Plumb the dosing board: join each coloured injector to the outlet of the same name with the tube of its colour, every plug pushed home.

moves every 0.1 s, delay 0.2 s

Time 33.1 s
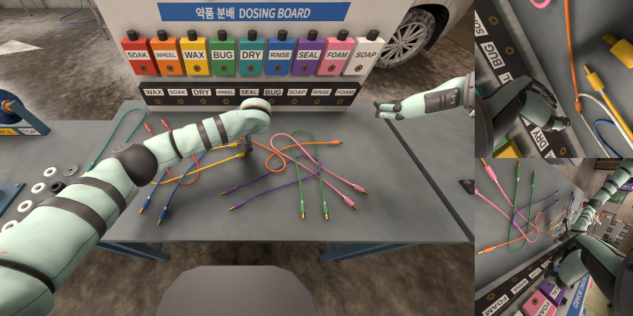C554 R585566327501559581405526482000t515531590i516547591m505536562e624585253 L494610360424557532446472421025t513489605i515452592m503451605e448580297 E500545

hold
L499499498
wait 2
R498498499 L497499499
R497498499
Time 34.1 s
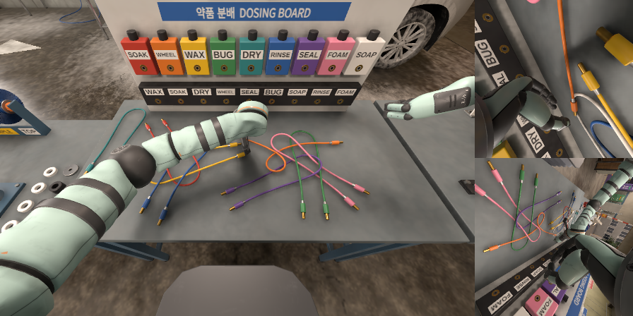C554 R588566326501559580406527482000t515531590i516547591m505536562e625584252 L493612361425558531446472421025t513489605i515452592m503451605e447581297 E500545

L498502501
L496506503500500499500
L495509504
L494511505500499499500
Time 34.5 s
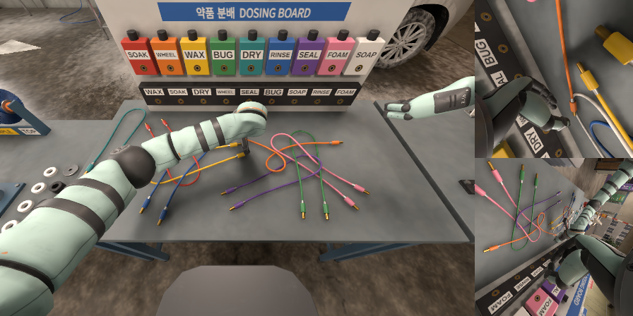C554 R588566326501559580406527482000t515531590i516547591m505536562e625584252 L492613361425558531446472421025t513489605i515452592m503451605e446581297 E500545

L493512504
L493512503500500499500
L494511502
L495509501500500499500
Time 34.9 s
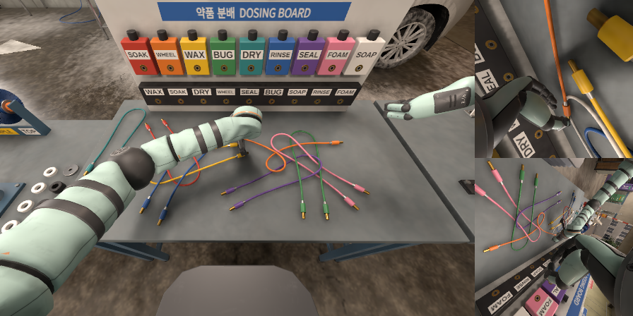C554 R588566326501559580406527481000t515531590i516547591m505536562e625584252 L490619364425559531446473420025t513489605i515452592m503451605e446582296 E500545

L496506500
L497504500
hold
hold
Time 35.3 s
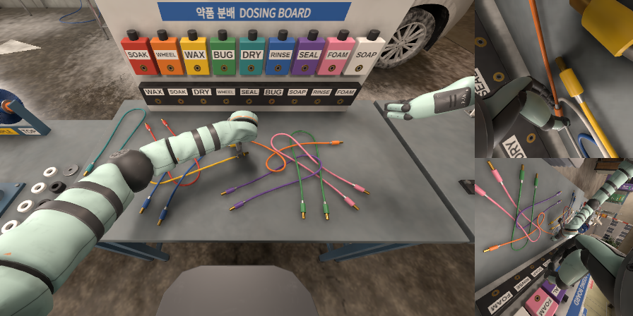C554 R588566326501559580406527482000t515531590i516547591m505536562e625584252 L488623365426560531446473420025t513489605i515453591m503451605e445583296 E500545

hold
L500500497
L501500496
hold
hold
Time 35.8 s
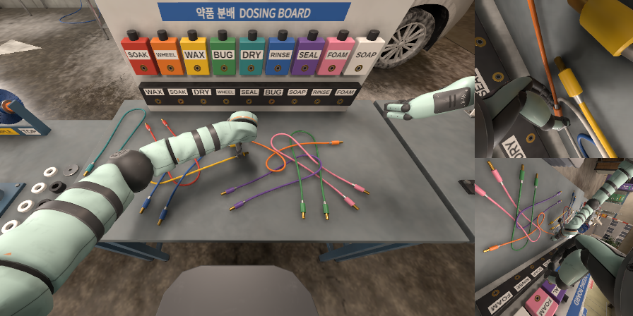C554 R588566327501559580406527481000t515531590i516547591m505536562e625584252 L488623365426559531446473420025t513489605i515453591m504451605e445584296 E500545

hold
Lt500481500
Lt502470496
Lt503469494
Lt504471490
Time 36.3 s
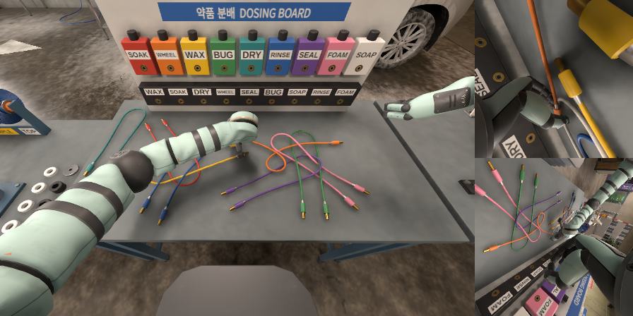C554 R588566327501559580406527482000t515531590i516547591m505536562e625584252 L489623364426560531446473420016t512480605i515453591m504451605e445584296 E500545

Lt506471484
L500501498t507469480
Lt508470480
hold
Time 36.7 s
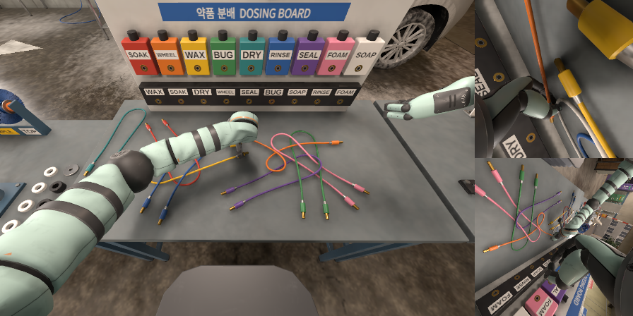C554 R588566327501559580406527482000t515531590i516547591m505536562e625584252 L489623364426559531446473420000t513461602i515451592m503449605e445584296 E500545

hold
Lt509471480
L500501500500500500500
hold
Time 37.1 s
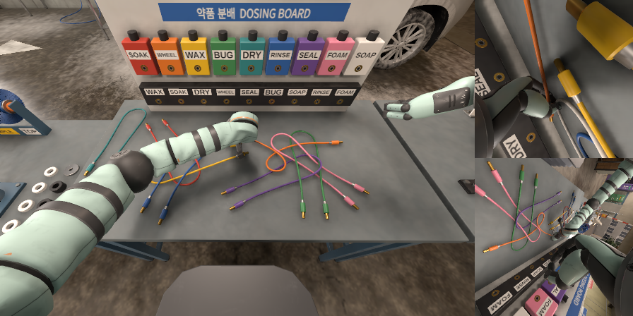C554 R588566327501559580406527482000t515531590i516547591m505536562e625584253 L489623364426559531446473420000t513459602i515449592m503448606e445584296 E500545

Lt510471480
hold
L500499499t511471480
L500498499
L500498499t511471480
Lt511471479
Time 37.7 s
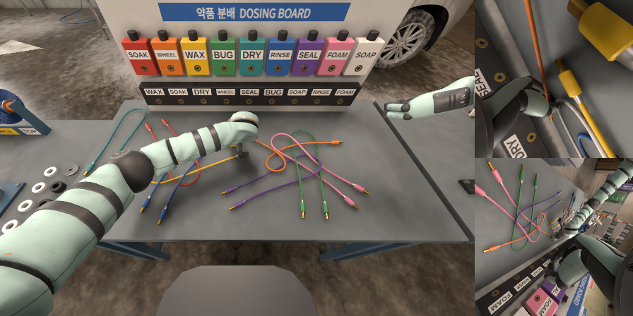C554 R588566327501559580406527482000t515531590i516547591m505536562e625584253 L489623364426559531446474420000t513458602i515449592m503447606e445584296 E500545

hold
hold
R499499500
Lt503498498i503510502m500490500
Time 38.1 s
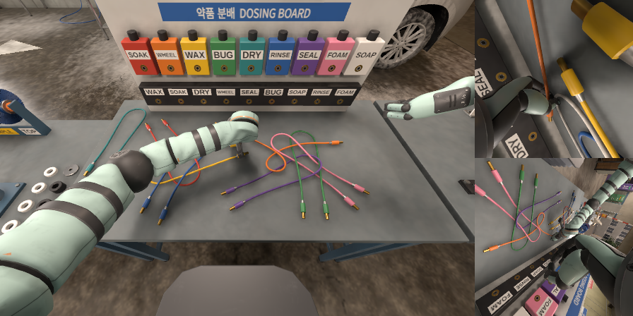C554 R588566327501559580406527482000t515531590i516547591m505536562e625584252 L489622364426559531446474420000t517451599i515447593m503449606e445584296 E500545

Lt500522504i504501504m500486500
Lt499529506i503493505m500484501
L498503498t496542505i502488505m500483500
Lt496537502m500485499
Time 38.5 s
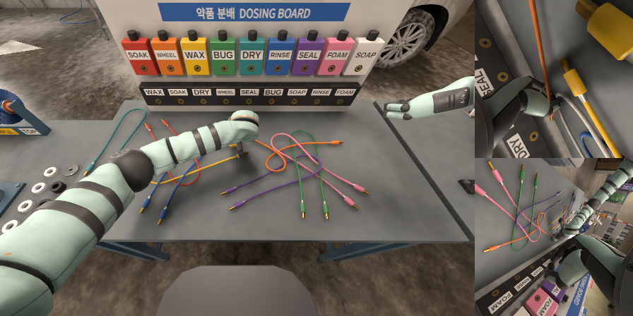C554 R588566327501559580406527482000t515531590i516547591m505536562e625584253 L489621365426559531446474420000t519457601i516448596m503442605e445583296 E500545

Lt496529498
Lt497519496i501488504
Lm500498500
hold
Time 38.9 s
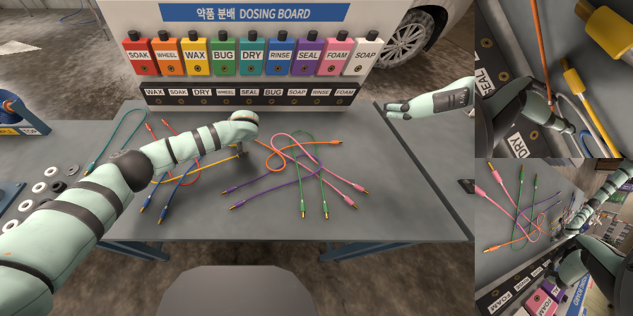C554 R588566327501559581406527482000t515531590i516547591m505536562e625584253 L489621365426559531446475420057t514504605i516446598m503423605e445584297 E500545

Li502487504
hold
Lt500501500
hold
Li502487504
L499504501
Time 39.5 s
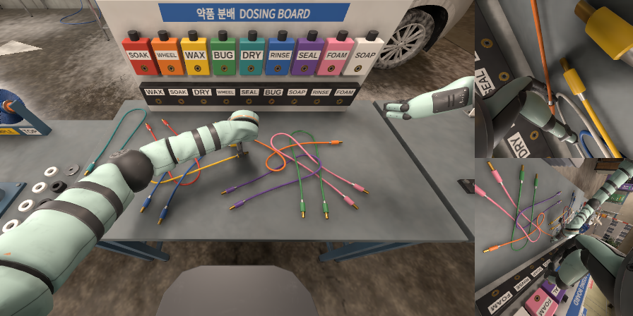C554 R588566327501559581406527482000t515531590i516547591m505536562e625584253 L489621365426559532446475420065t513511603i516446599m503421605e445584297 E500545

L500499505
L502492507i501485504
L505481504i501485503
L506472499i501489502e506487505
L506471495i500492502e505487505
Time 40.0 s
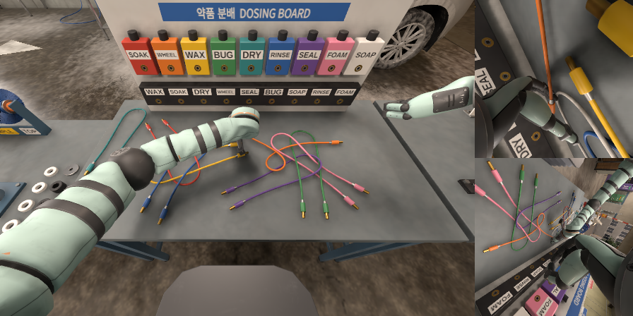C554 R588566327501559580406527482000t515531590i516547591m505536562e625584253 L490620366426560531446474420068t513512603i517442601m503421605e446582297 E500545

L504475495i500494501
L502483497i500494501
L501489499
hold
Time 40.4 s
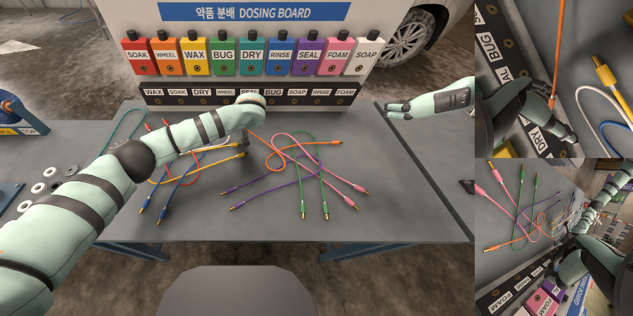C554 R588566326501559580406527482000t515531590i516547591m505536562e625584252 L492609365426560531446473420076t513512603i517425605m503421605e447578298 E500545

hold
hold
L504497498t500495502i498499499m500509499
L508498499499501500500t500490500i495503493m501538475
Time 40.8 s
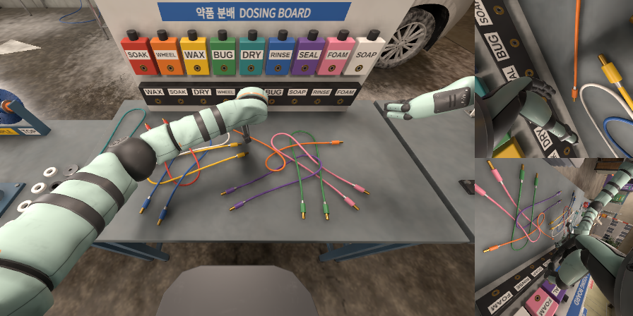C554 R588566327501559580406527481000t515531590i516547591m505536562e625584252 L493606365426559531446473420078t513512603i517421605m503421605e448577299 E500545

L508505502499508500500t500490500m502540458
L506512503500515500500t500493497i498503493
L502514503500515500500t500494494i499503494m501506480
L499513503500510500500i500504494
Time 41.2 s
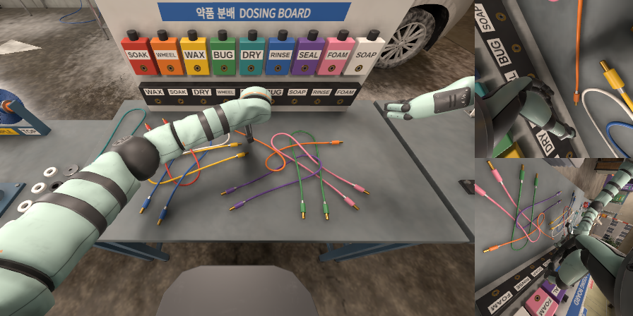C554 R588566327501559580406527482000t515531590i516547591m505536562e625584252 L496607366427560534442472423050t513503604i513425600m504457582e449576299 E500545

L498509502t500495494i500505495
L499506501t500495494i500505497
Lt500495494i500504499
L499500499500501500500t500496495i501504499
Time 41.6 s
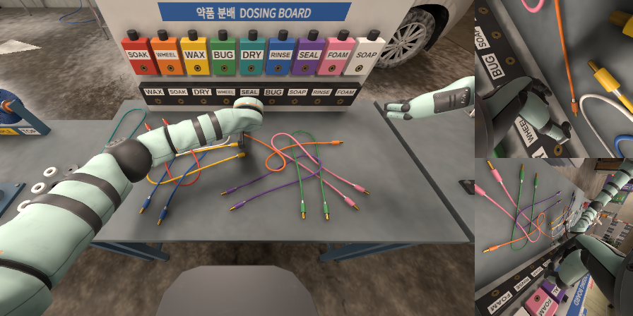C554 R588566327501559580406527481000t515531590i516547591m505536562e625584252 L497613368433559545431472433037t513496597i513430593m505463562e446578298 E500545

Lt500496497i501505500
Lt500495499i500505500
L499498499i500505500
Lt501495500i501505500
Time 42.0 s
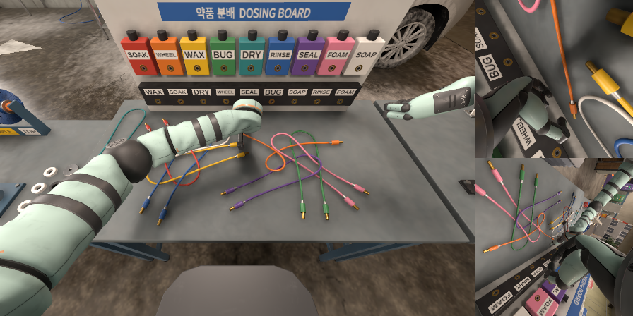C554 R588566327501559580406527482000t515531590i516547591m505536562e625584252 L497614368433559545430472434029t513490591i514435591m505463562e445578298 E500545

Lt501496499i501505500
Lt501496499i501505500
Lt500497500i500505500
Lt500497500i500505500
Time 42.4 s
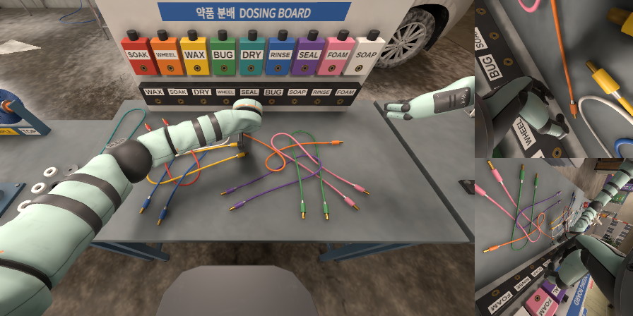C554 R588566327501559580406527482000t515531590i516547591m505536562e625584252 L497614368433559545430472434020t514485591i514442591m505463562e445578298 E500545

Lt500496500i500505500
Lt501496500i501505500
Lt501496500i501505500
Lt500496500
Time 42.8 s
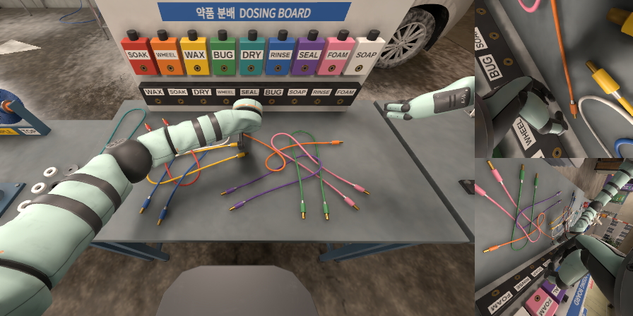C554 R588566327501559580406527482000t515531590i516547591m505536562e625584252 L497614368433559545430472434014t514481590i515447591m505463562e445578298 E500545

Lt500495500i500502500
Lt500495500
hold
Lt500506508m500505504
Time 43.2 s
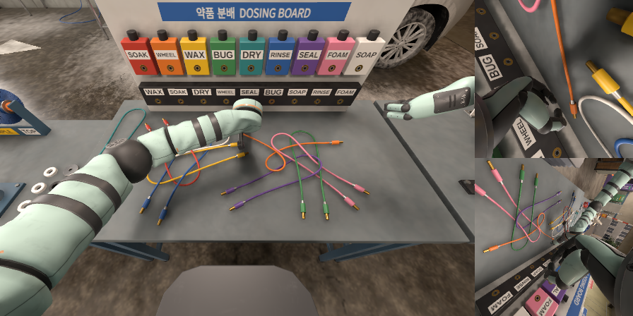C554 R588566327501559580406527482000t515531590i516547591m505536562e625584252 L497614368433559545430472434005t514476591i516452592m505463562e445578298 E500545

Lt500509509m500501508
Lt499509508m499496511
Lt499507505m499495512
Lt499505504m499497510
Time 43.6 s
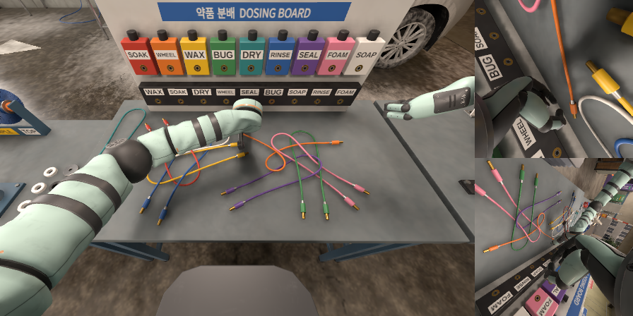C554 R588566327501559580406527481000t515531590i516547591m505536562e625584252 L497614368433559545430472434006t514478597i516452592m505467566e445578298 E500545

Lt499504503m500499508
Lt500503502m500499507
Lt500503502m500499507
Lm500499507
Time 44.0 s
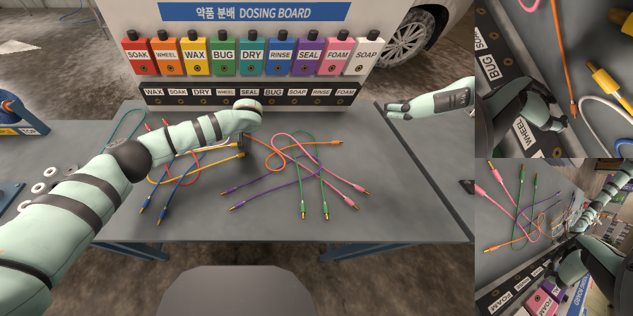C554 R588566327501559580406527482000t515531590i516547591m505536562e625584252 L497614368433559545430472434016t513486603i516452592m504462579e445578298 E500545

Lm500498507
Lm500498507
Lm500497507
Lm500497507
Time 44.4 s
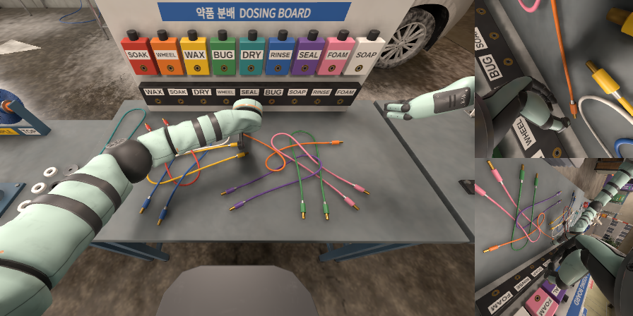C554 R588566327501559580406527481000t515531590i516547591m505536562e625584252 L497614368433559545430472434020t513489604i516452592m504461587e445578298 E500545

Lm500496506
L499500500m499496506
L499503503501499500500m499495506
L499505505501498501500m500495506
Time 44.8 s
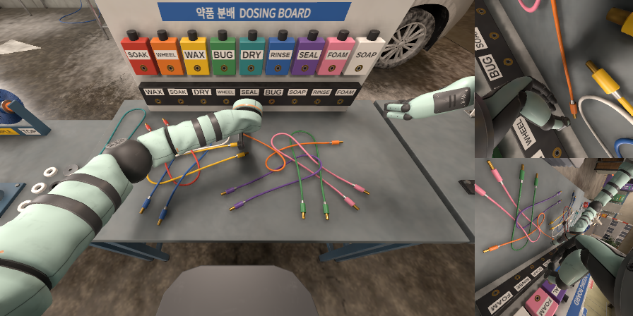C554 R588566327501559580406527482000t515531590i516547591m505536562e625584252 L497614368433559545430472434021t513489605i516452592m504458597e445578298 E500545

L499506505501498501500m500496504
L498507505502498501500
L497507504
L496507503501499501500
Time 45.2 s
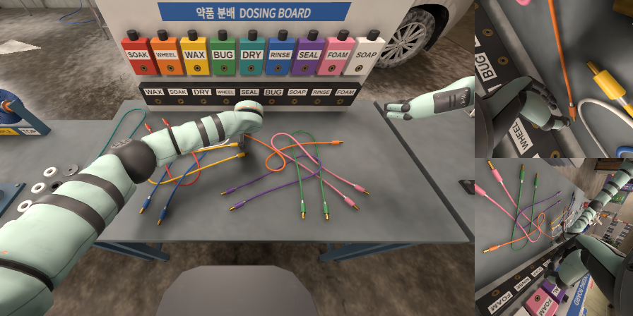C554 R588566327501559580406527482000t515531590i516547591m505536562e625584252 L497617370432558544432472432024t513489605i516452592m503452605e448578298 E500545

L496508502501499501500
L497507501501499500500
L497505500
L497503500
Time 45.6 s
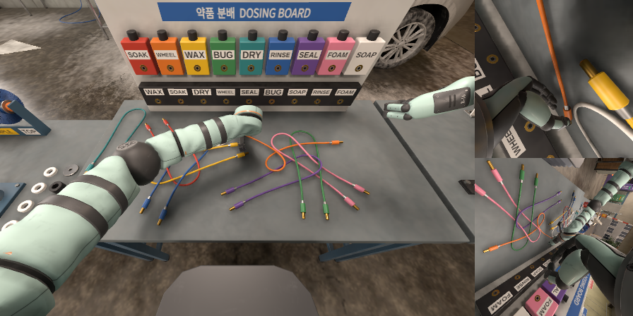C554 R588566327501559580406527482000t515531590i516547591m505536562e625584252 L496621372430556544434472430025t513489605i516452592m503451605e450579298 E500545

L497502500
hold
hold
hold
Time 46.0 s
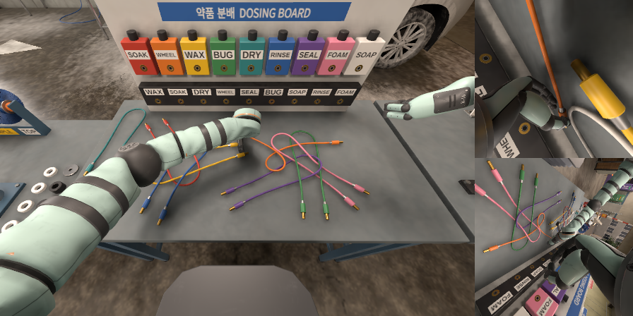C554 R588566327501559580406527482000t515531590i516547591m505536562e625584252 L495623373430556544434473430025t513489605i516452592m503451605e450580297 E500545

Lt500487500
Lt501474498
Lt503469495
Lt505471492
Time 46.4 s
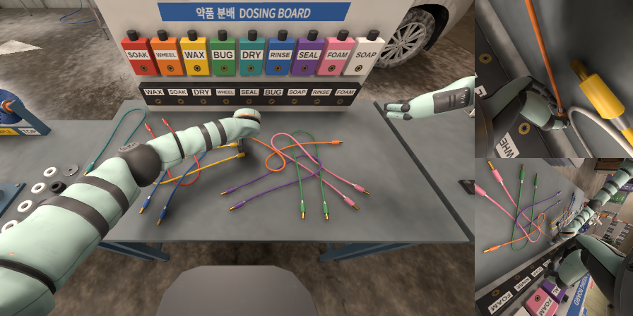C554 R588566327501559580406527482000t515531590i516547591m505536562e625584252 L495623373430556544434473430023t513487605i516452592m503451605e450580297 E500545

Lt509467486
Lt510465482
Lt511467482m501503499
Lt511470483i501506498m501506498
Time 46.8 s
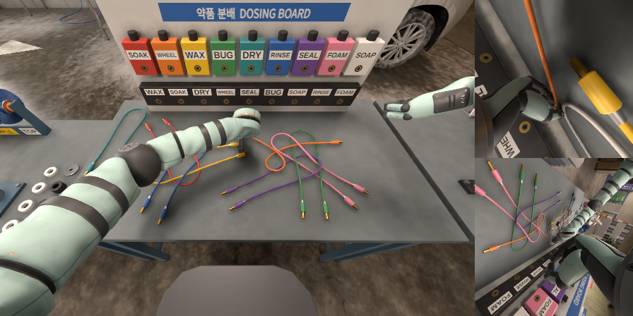C554 R588566327501559580406527482000t515531590i516547591m505536562e625584253 L495623373429556544435473430009t510471605i515450592m503450606e450580298 E500545

Lt511471484m501509496
Lt512472484i501508497m501512495
hold
hold
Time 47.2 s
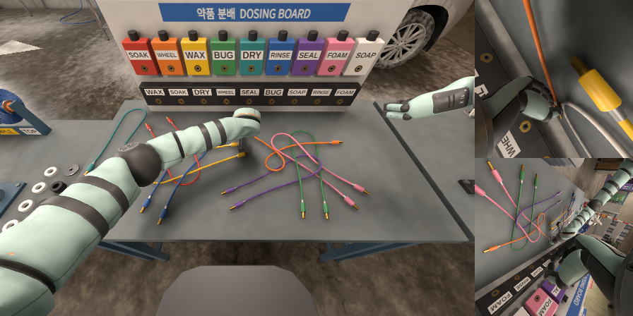C554 R588566327501559580406527482000t515531590i516547591m505536562e625584253 L495623374429555544435473430007t511467604i515447593m503448606e450580298 E500545

Lt509471484m499502499
Lm499503499
L501502498m499504498
L502498494m500506497
